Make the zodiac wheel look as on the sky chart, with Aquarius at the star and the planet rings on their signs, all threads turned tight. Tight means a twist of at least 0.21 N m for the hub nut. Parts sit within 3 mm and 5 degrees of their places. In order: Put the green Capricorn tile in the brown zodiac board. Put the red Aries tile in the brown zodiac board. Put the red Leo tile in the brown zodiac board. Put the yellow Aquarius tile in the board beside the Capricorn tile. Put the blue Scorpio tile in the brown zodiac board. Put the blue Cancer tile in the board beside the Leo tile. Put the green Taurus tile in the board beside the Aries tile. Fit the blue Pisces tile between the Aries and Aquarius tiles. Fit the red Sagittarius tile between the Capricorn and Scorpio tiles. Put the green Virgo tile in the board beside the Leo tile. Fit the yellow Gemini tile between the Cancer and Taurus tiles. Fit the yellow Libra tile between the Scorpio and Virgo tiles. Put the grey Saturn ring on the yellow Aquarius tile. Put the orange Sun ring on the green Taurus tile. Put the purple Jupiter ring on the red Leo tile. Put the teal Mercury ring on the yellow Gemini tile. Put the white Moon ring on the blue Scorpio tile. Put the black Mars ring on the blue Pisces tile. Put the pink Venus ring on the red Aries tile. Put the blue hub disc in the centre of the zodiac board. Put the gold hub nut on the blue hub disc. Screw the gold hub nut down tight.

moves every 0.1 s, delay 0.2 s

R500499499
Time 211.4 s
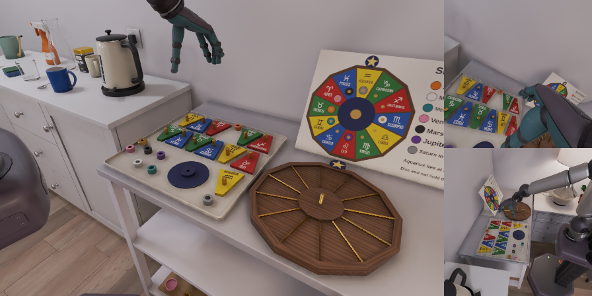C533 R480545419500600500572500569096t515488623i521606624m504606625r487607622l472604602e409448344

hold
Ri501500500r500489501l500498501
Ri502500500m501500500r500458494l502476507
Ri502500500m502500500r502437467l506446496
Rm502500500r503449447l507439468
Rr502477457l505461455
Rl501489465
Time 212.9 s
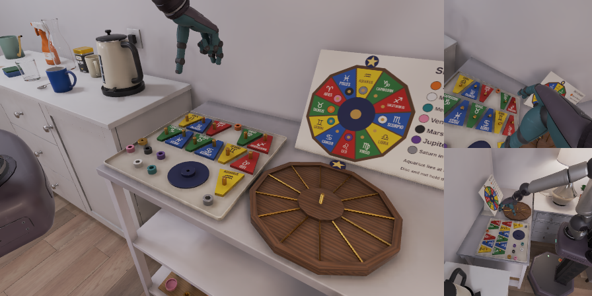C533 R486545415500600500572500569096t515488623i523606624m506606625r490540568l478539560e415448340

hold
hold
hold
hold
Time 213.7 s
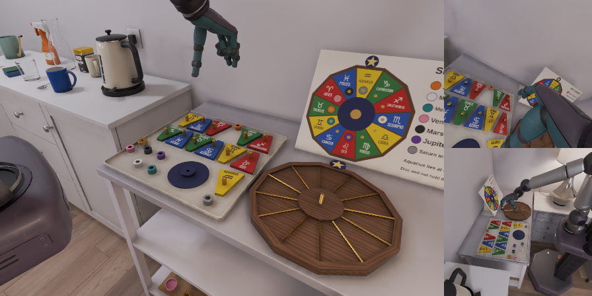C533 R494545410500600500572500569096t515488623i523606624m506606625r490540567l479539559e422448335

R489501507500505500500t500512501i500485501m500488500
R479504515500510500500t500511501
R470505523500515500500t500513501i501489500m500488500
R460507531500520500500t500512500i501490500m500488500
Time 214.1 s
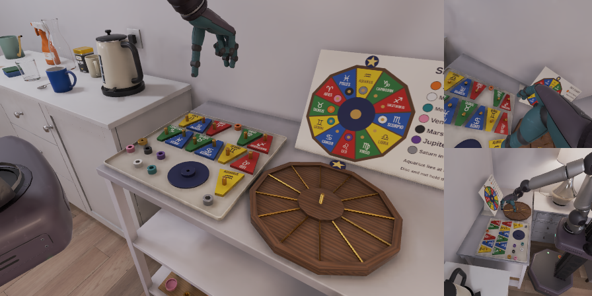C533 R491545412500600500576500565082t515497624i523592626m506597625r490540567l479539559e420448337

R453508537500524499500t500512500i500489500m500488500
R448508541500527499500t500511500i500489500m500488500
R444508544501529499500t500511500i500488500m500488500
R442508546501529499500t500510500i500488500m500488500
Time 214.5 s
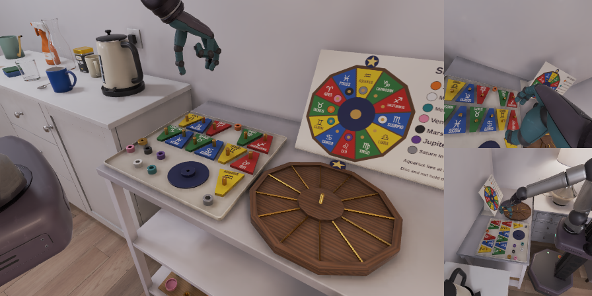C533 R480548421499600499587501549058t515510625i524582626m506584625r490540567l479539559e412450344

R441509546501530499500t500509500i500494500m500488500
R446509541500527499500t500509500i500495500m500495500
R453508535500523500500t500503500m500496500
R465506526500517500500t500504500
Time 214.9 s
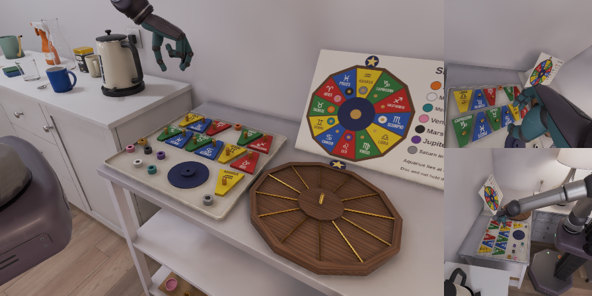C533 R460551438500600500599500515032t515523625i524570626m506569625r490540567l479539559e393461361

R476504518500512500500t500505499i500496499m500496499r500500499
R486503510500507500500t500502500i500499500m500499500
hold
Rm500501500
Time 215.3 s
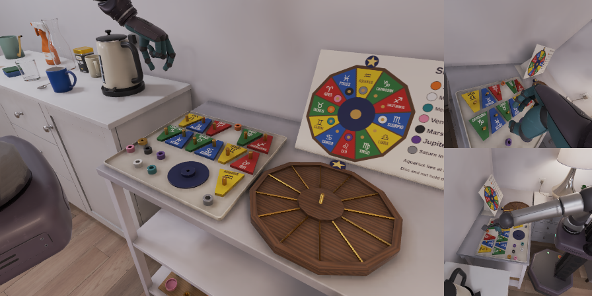C533 R451553445501600500600499500024t515527624i524566625m506566625r490540566l479539559e388468367

R499499499
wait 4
R500498498
hold
hold
R501498498
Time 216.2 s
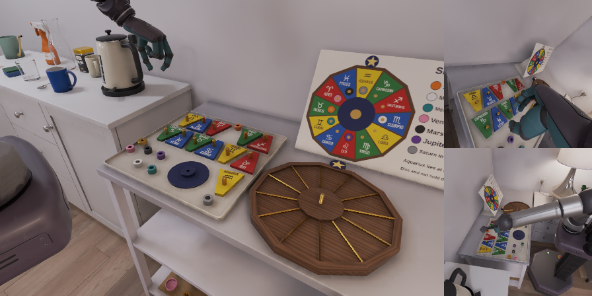C533 R450553446500600500600500498025t515526625i524567626m506567625r490540566l479539559e388469368

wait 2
R500499498
R500500498
R500504498e498506501
R500509499e498512501
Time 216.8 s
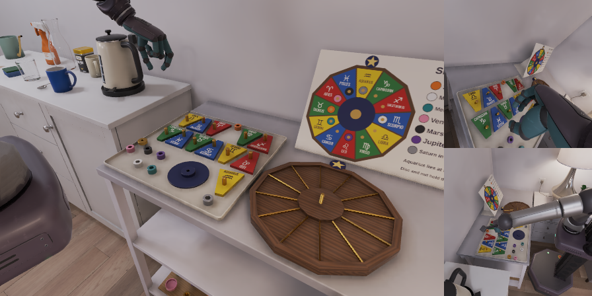C533 R450553446500600500600500498025t515526625i524567626m506567625r490540566l479539559e388469368

R500517499e498519501
R500523499e499524501
R500530499e499528502
R500531498e499530502
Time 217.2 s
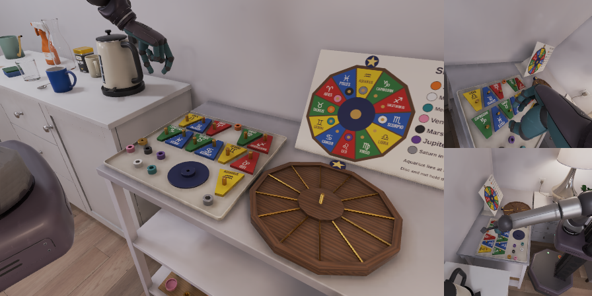C533 R450558446500600500600500498025t515526625i524567626m506567625r490540566l479539559e387473369

R500531498e499530502
R500529498e499529501
R499527499e499528500
R499527499e500528500
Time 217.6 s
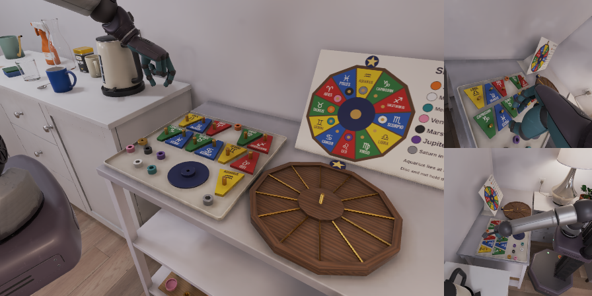C533 R450568446500600500600500498025t515526625i524567626m506567625r490540566l479539559e387483369

R500527499e500529500
R500528499e500529500
R500528499e499529501
R500526499e499528500
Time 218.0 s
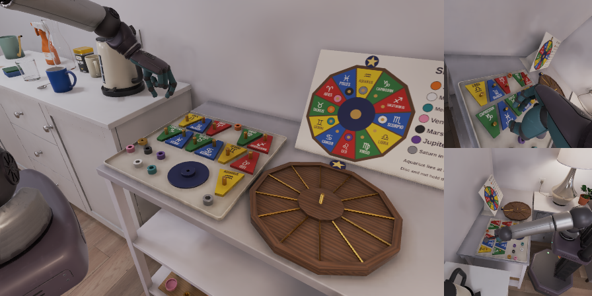C533 R450576446500600500600500498025t515526625i524567626m506567625r490540566l479539559e387489369

R500526498e499528500
R500525498e500528500
R500526498e500528500
R500527499e500528500
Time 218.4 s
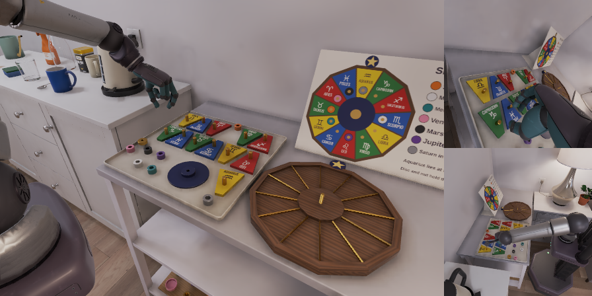C533 R450585446500600500600500498025t515526625i524567626m506567625r490540566l479539559e387498369

R500527499e500528501
R500526499e500528500
R500523499e500527499
R500518499e500525498
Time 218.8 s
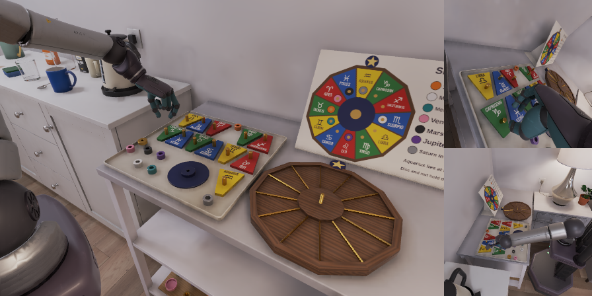C533 R450595446500600500600500498025t515526625i524567626m506567625r490540566l479539559e387509369

R500512499e500517498
hold
hold
hold
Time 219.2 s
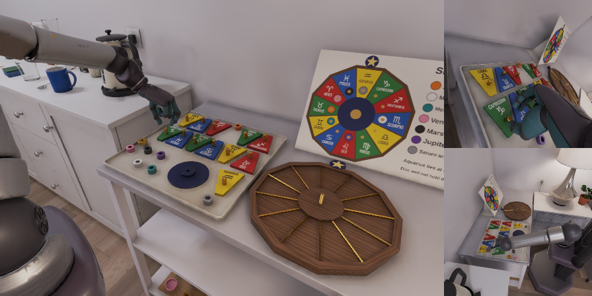C533 R450600446500600500600500498025t515526625i524567626m506567625r490540566l479539559e387516368

hold
R499500499
R497501498501501501500
R495503498
R496504498
R497506499
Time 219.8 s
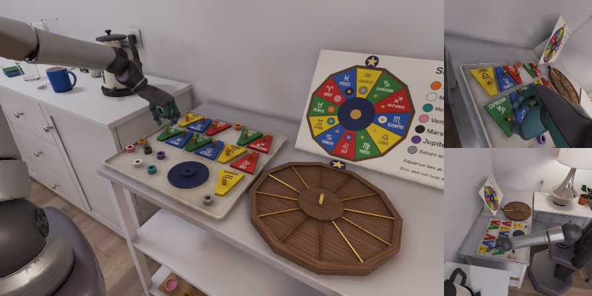C533 R449600446500600500600500497025t515526625i524567626m506567625r490540566l479539559e387516368

R499507499
R500507499
R500507499
R500507499
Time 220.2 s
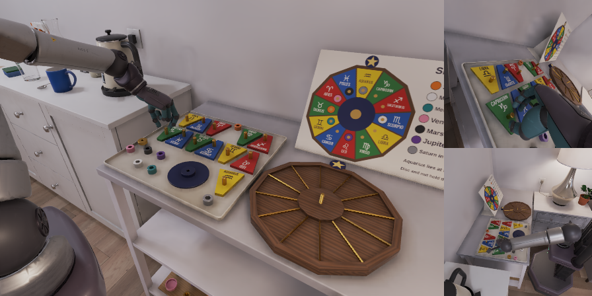C533 R448602446499600501600501497025t515526625i524567626m506567625r490540566l479539559e387516369

R500507499
R500507498
R500507498
R500506499
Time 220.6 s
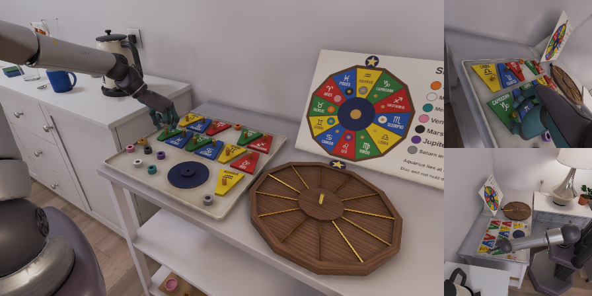C533 R448605446500600500600501497025t515526625i524567626m506567625r490540566l479539559e386517369

R500505499
R500504499
R500504499
R500504499
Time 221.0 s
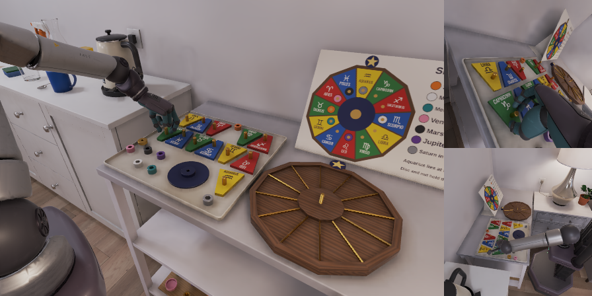C533 R448607446500600501600501497025t515526625i524567626m506567625r490540566l479539559e386518370

R500503499
R500503499
R500503499
R500503498
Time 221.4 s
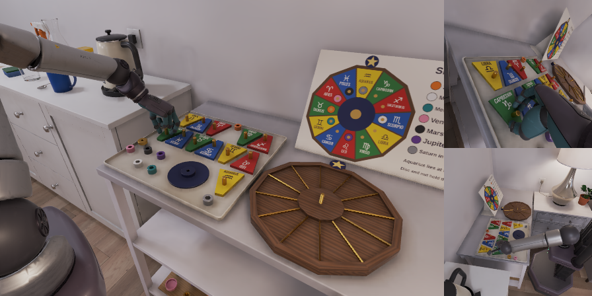C533 R448608446500600501600501497025t515526625i524567626m506567625r490540566l479539559e386518371

R500499499
Ri500501500
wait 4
R499498498
R499497498
hold
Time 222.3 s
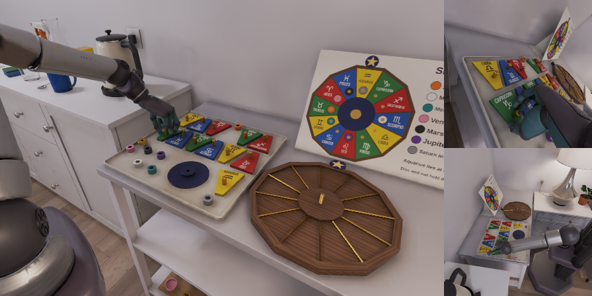C533 R448608446499600501600501497025t515526625i524567626m506567625r490540566l479539559e386519371

R500498499
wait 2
R500498499t500506500i500494500m500496500
R501498500499499500500
Rt500506500i500494500m500496500
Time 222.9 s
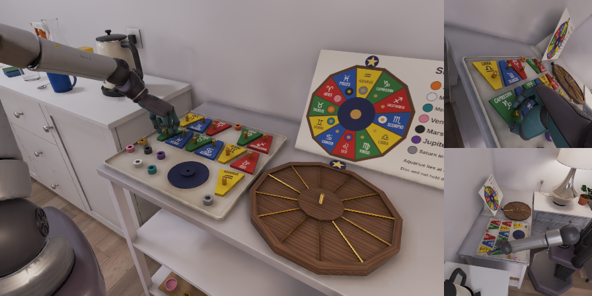C533 R448608446500600501600501497026t515526625i524567626m506567625r490540566l479539559e386518371

Rt500505500i500494500m500495500
R500499499t500505500i500494500
Rt500505500i500494500m500495500
Rt500506499i500494499m500495500
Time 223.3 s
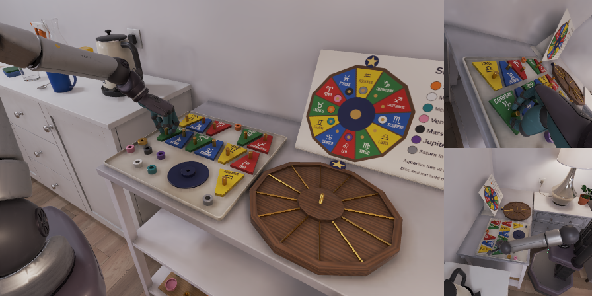C533 R448608446499600500600501498013t515533625i524560626m506562625r490540566l479539559e386518371

Rt500501499i500498499m500495500
Rt500502499i499498499m501500500
Rt501507498i499497499m500499499r500500499l500500499
Rt501508498r500500497l500500497
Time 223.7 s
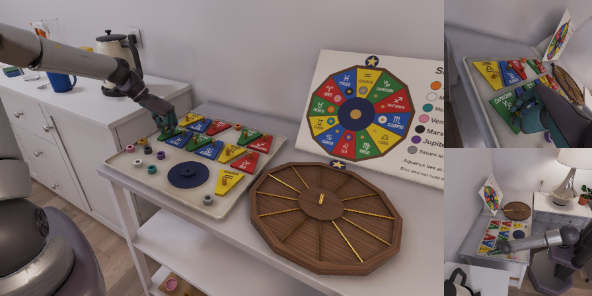C533 R448607446500600499600500498005t515536625i524555625m506556626r490540566l479539559e386518371

Rt501507498
Rt501505499m500498499r500500497l500500498
Rr500501498l500501498
R500495499r500501498
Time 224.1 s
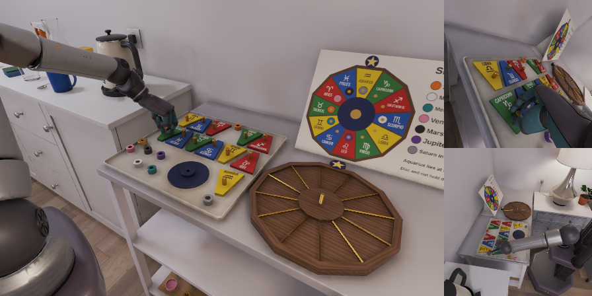C533 R448607446500600500600500498004t515537624i524555626m506557625r490540563l479539557e386518371

R500489499
R503478497500501499500
R509466493r500501499
R522459485501503499500t500506498
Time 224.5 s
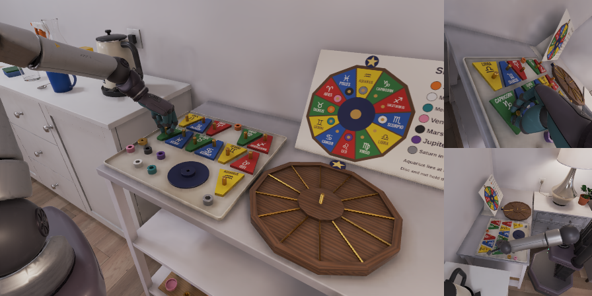C533 R448606446500600499600500498004t515537625i524555626m506557625r490541561l478541555e386517370

R539458474502505499500
R555465464502507499500m500497498r500500499l500500499
R566476458502508499500
R571487455502509499500i499496499
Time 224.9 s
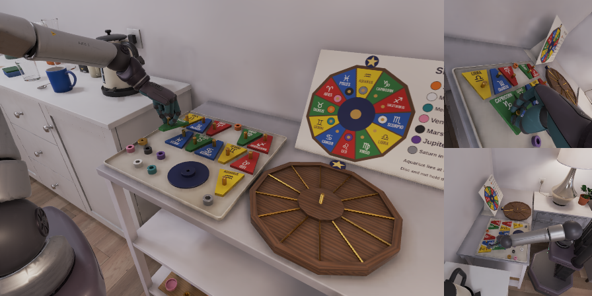C533 R456594441501600501600499494003t515538624i524555626m506558625r490542561l478540555e391511364

R572494454502509498500
R572497453502509498500
R573498452502509498500
R573499452502509498500
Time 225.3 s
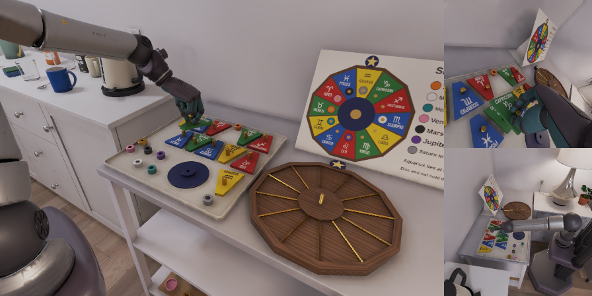C533 R476590429502600502599499486003t515538624i524555626m506557625r490541560l478540554e397508362

R573499453502509498500
R573499453502509497500
R573499453502509497500
R573499453502509497500
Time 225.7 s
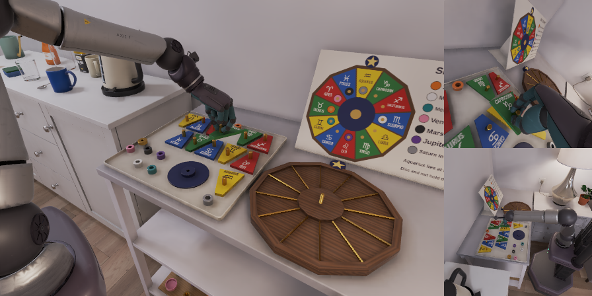C533 R499589414504600504597497476003t515538624i524554626m506557625r490541560l478540554e406507363

R573499453502510498500
R573499453502510498500
R573499453502509497500
R573499452502509497500
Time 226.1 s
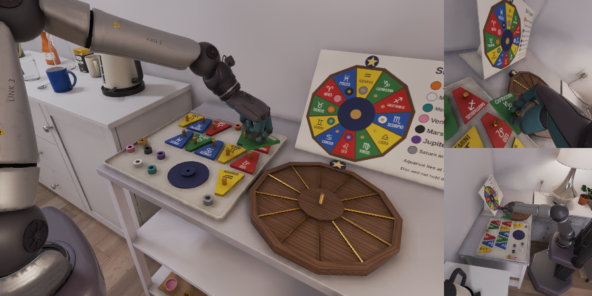C533 R525589398507600505594495465003t515538624i524554626m506557625r490541560l478540554e422509366

R573499452502509497500
R573501453502509497500
R572505453501509497500
R564513458501508497500
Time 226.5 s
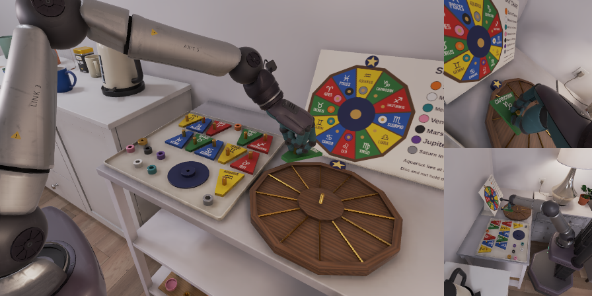C533 R546589385510599506590494457003t515538624i524554626m506557625r490541560l478540554e434512367

R551522466501507498500
R535527477
R519526487
R508519494t502506499r500500499
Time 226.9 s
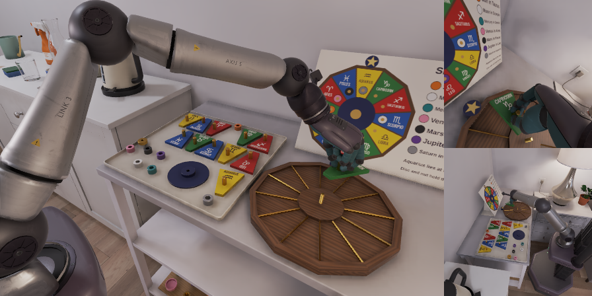C533 R569594370513599506585492448003t515538624i524554626m506557625r490541560l478540554e454521367

R502510497
hold
hold
hold
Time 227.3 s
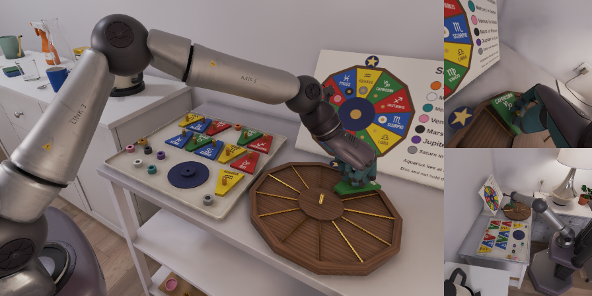C533 R572600368513599507585492447003t516538625i524554626m506557625r490541559l478540554e457524368

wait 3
R499500500
hold
hold
R499501501501496497500t500506497m500497499
R499502503502493496500
R498504503502493496500
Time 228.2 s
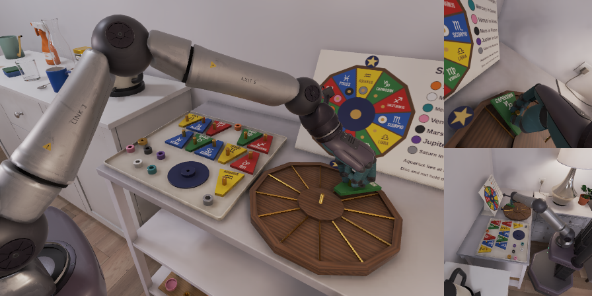C533 R572600368513599507585492447003t516538625i524555626m506557625r490541559l478540554e456524368

R499505502
R499506500
R499506499
R498506498
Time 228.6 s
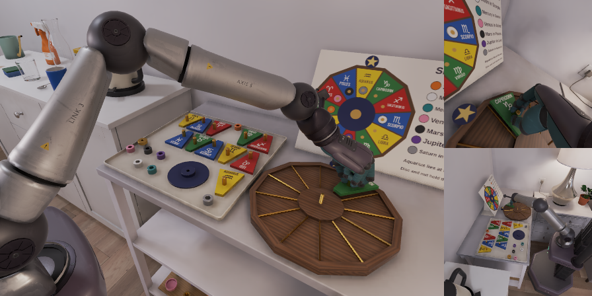C533 R572602369516598509587490452003t515538624i524555626m506557625r490541559l478540554e455522367

R498505498500500502500
R499503499498500504500
R500502500497500506500
R501503500496500507500
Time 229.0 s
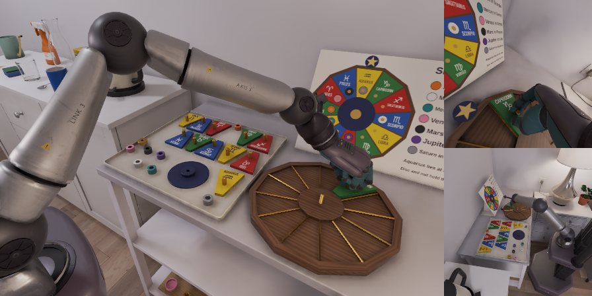C533 R572604369516598509588490453003t515538624i524555626m506557625r490541559l478540554e456523367

R501503501497500506500t500505499
R501502501
hold
hold
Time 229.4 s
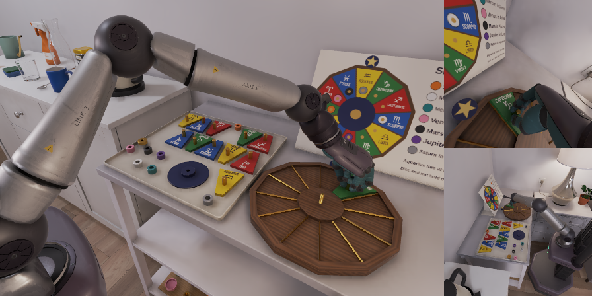C533 R572604369509599505588494453003t515538624i524555626m506558625r490541559l478540554e459524366

Rt501504499m500497499
Rt501503499
Rr500500501
Rt500502500i499498500m500499500
R499500500t500501500i500501500m500501500r500500499
Rt500498500i500502500m500502500r500500499
R500498500t500496500i500504500m500504500
R500494499t500489500i500513500m500510500r500500502l500500501
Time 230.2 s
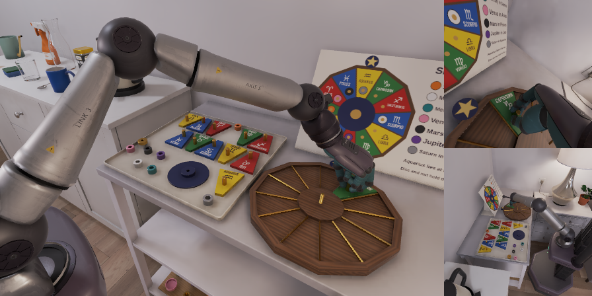C533 R572605369508600505588495453004t515537625i524555626m506558625r490541560l478540554e459525366

R500488499i500514499m500511500r500500503l501499503
R498482500500500501500i499508499m500506500r500500504l501498503
R495478503m500499500l501499504
R487477512i500499500m500497500r500500502l500500502
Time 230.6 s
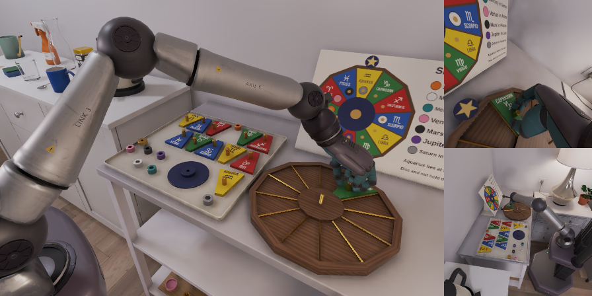C533 R572604370508600505588495453023t515529624i524566626m506568625r490541561l478540555e459524366

R475478524499499501500i500499500r500500502l500500502
R462482537i500499500
R451486549499499501500r500500502
R444491555499499501500r500499501
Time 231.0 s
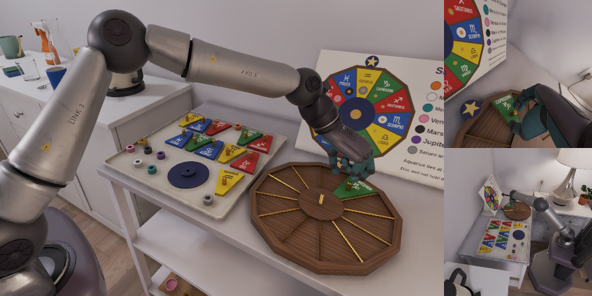C533 R567596374507600505589496454026t515526624i524568625m506567625r490541564l479539559e453520367

R441495559499498502500
R440498559
R439499559499498502500
R439500559499499502500
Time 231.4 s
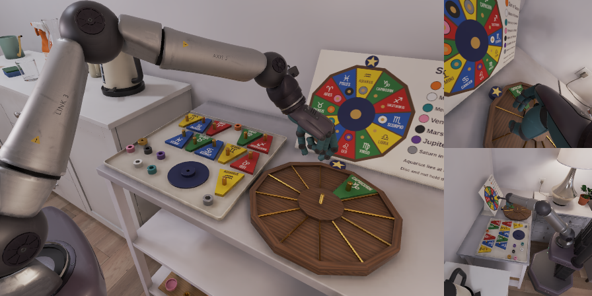C533 R550593392506600504589497455026t515526624i524567625m506567625r490540566l479539559e439518373

R439499560499499502500
R440500560498499502500
R439500560498498502500
R439499560499498502500
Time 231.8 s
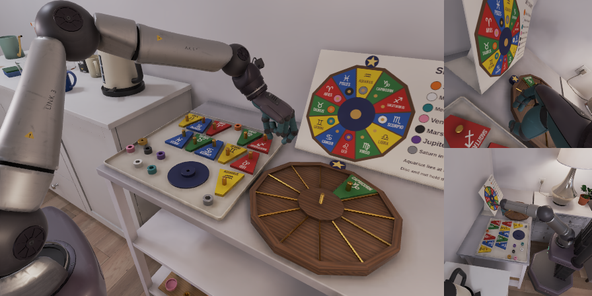C533 R533593409504600503590497456026t515526624i524567625m506567625r490540566l479539559e430519376

R439499560499498502500
R439500560499499503500
R440501559499499503500
R444503555499499502500
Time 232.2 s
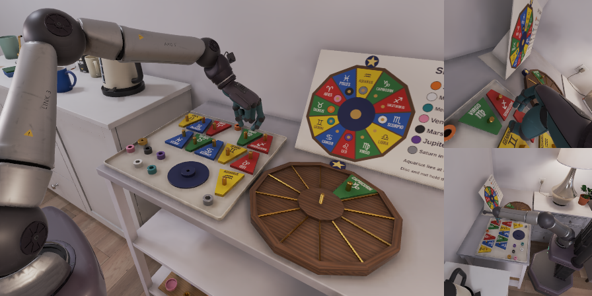C533 R512593431502600501591498458026t515526624i524567625m506567625r490540566l479539559e419524382

R451506548
R462509536500499501500
R476512523500499501500
R487511511
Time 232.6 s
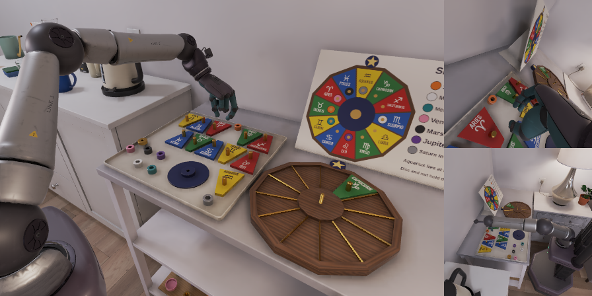C533 R496594447501600500591499459026t515526624i524567625m506567625r490540566l479539559e416529386

R494507504
hold
hold
hold
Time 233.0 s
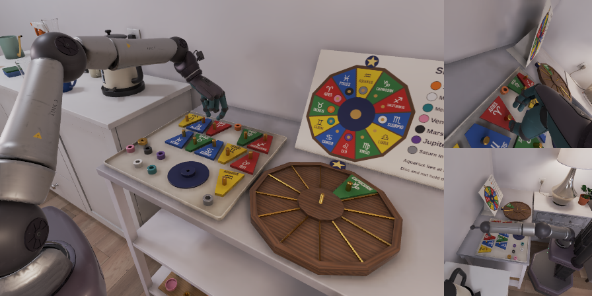C533 R490598453500600500591500459026t515526624i524567625m506567625r490540566l479539559e414533389

hold
R500507498t500505500i500495500m500495500
R500515498
R500522498t500505500i500495500m500495500
R500523498t500504500i500495500m500495500
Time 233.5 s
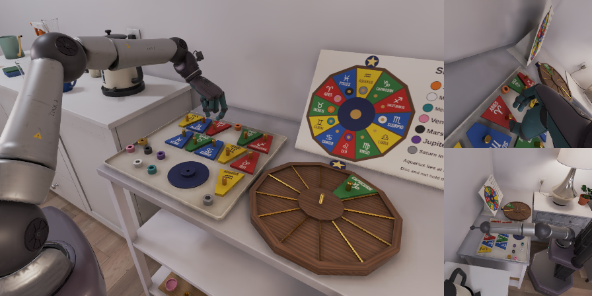C533 R490598453500600500591500459024t515527624i524566625m506566625r490540566l479539559e414533389

R500519498t500504500i500495500m500495500
R500513498t500504500i500495500m500495500
R500507499t500505500i500495500m500494500
Rt500505500i500495500m500494500
